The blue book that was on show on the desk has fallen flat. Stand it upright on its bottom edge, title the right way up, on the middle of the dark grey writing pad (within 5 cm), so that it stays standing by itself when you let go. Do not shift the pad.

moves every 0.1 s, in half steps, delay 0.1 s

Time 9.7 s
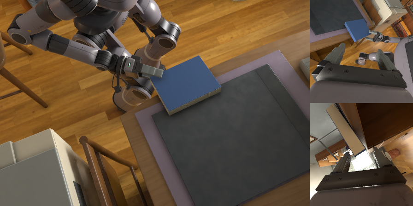C565 R485751388595512472495597525068e370714422 L541699443456557431410469531094e544704538

R501502487471520492500e522522535
R506498490471520492500e527524528
R510498491469518494500e529526523
R518498491474514495500e531528514
R524496491480510495500e530530502
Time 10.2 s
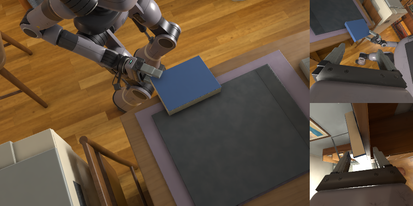C565 R486752385589495454504600496068e378721429 L541699443456557431410469531094e544704538

R530496489489506499500e524528491
R534498488496502501500e521524486
R523498492e513514488
R508500498
hold
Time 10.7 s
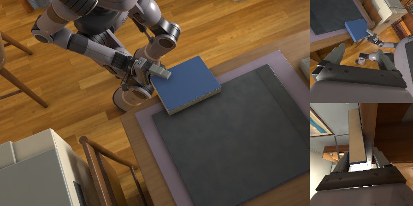C565 R493751382587490451505599489068e382726427 L541699443456557431410469531094e544704538

hold
R504496507499500498460
R508496512499500498460e502504499
R505498509500500500460e501502496
Re499500498
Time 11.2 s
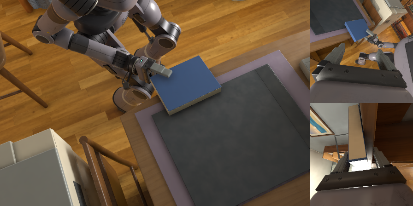C565 R494750384587490451506599489068e383726427 L541699443456557431410469531094e544704538

R500500500
R500500500500500500460
R500500500500500500490
R501496498500500500490
R506480490497498505490
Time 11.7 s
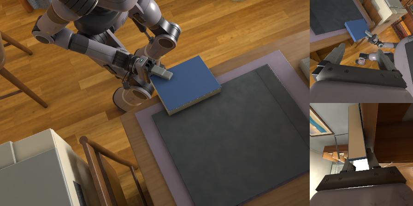C565 R494750384587490451505599489034e383726427 L541699443456557431410469531094e544704538

R510460483495494512500e487490489
R512450476492490517500e487490485
R518444468485488521500e498500492
R527446463485484527500
R529444463484484525500
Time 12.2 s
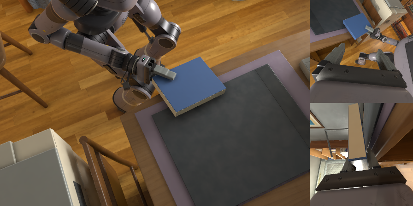C565 R498740377592508462484597482034e382726428 L541699443456557431410469531094e544704538

R534446459484484523500
R538450458484484523500
R541452455484484523500
R545454452484484523500e571548399
R548454451483484521500e571534376
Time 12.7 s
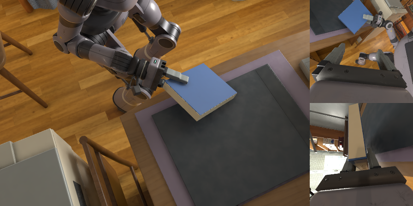C565 R509727365592529474463586464034e403740416 L541699443456557431410469531094e544704538

R550456448483486521500e573516369
R552456450481486520500e572496365
R554458449479484521500e566476365
R554460449479484521500e565462378
R554460449479486521500e568454396
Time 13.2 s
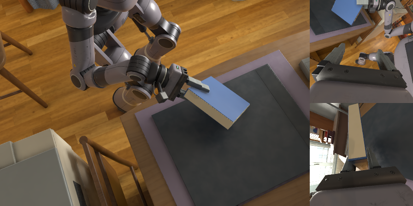C565 R523717350585548480450566445034e422737379 L541699443456557431410469531094e544704538

R555464453479486521500
R556466455477486521500
R553470460474486520500
R550472465474486520500
R548478470474488520500
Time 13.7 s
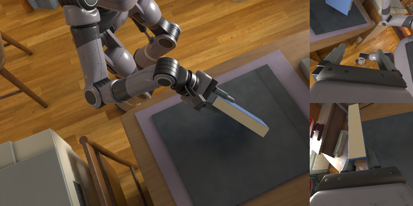C565 R537710338574564478445539427034e441721358 L541699443456557431410469531094e544704538

R545480475472488520500
R537486483472490520500
R530490489472492518500
R524494497474492518500
R517496501477494515500
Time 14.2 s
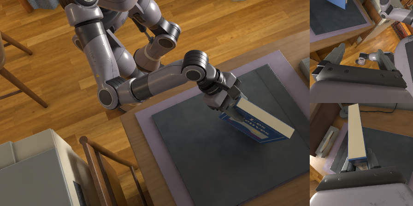C565 R546708332561572467446507416034e454710354 L541699443456557431410469531094e544704538

R507496502486496508500
R502496501494498500500
R501496502
hold
hold
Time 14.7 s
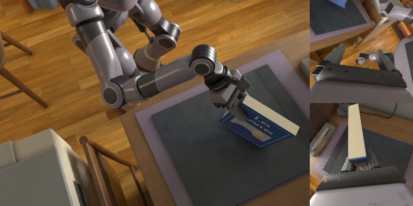C565 R547708332558572463447500415034e456709353 L541699443456557431410469531094e544704538

hold
R499508502
R499518502
R497518503497500497500
R495512504496500495500
R488512508495500491500
